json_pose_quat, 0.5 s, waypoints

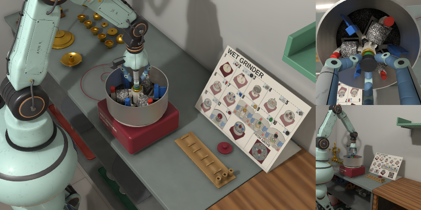R 390 -20 252, 0 0 -100, 56 83 0, 28, tips 0 -22 146, 20 11 146, -19 11 146. Base. Camera -258 -1009 1365, 41 55 -73, 80 -60 0
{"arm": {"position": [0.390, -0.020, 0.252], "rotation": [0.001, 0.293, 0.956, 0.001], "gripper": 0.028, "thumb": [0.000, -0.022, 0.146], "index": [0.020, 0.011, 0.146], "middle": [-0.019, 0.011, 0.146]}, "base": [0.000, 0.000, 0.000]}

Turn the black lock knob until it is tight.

{"arm": {"position": [0.390, -0.020, 0.253], "rotation": [0.001, 0.718, 0.696, 0.000], "gripper": 0.013, "thumb": [0.000, -0.005, 0.138], "index": [-0.003, 0.001, 0.134], "middle": [0.002, -0.003, 0.133]}}
